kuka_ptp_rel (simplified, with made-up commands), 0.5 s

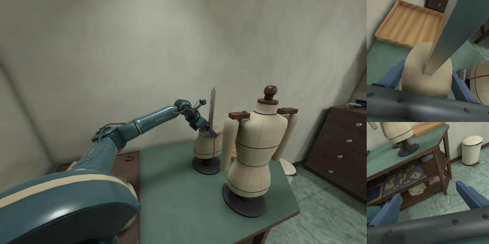R joints -23 21 45 126 -85 87 -52, 319 -315 810, 57 71 -42, 75 -66 -9, 110. L joints 70 65 -56 88 -95 60 -6, 608 366 936, 65 -30 -69, -41 -91 0, 85. Torso joints 266. Base. Head 44 23. Camera 96 64 1230, 67 64 -39, 69 -72 0

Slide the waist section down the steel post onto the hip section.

L: PTP_REL {A1 -0.25, A2 0.32, A3 0.02, A4 0.52, A5 -0.32, A6 -0.48, A7 0.68}
L: GRIP(100.2)
